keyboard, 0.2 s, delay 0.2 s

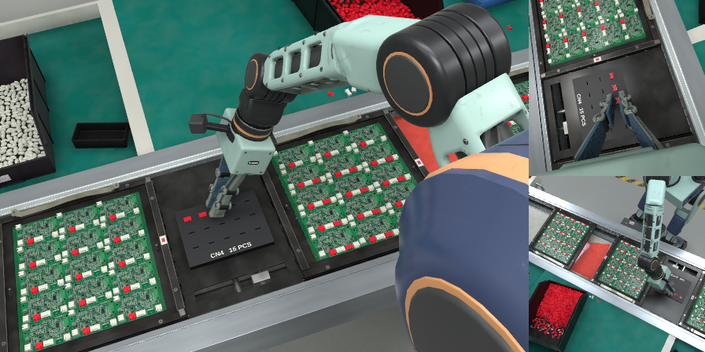R -131 833 605, -39 91 -13, -31 1 95, 11. Base. Camera 898, -4 78 62, 100 6 0

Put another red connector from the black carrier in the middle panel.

> r4 x5
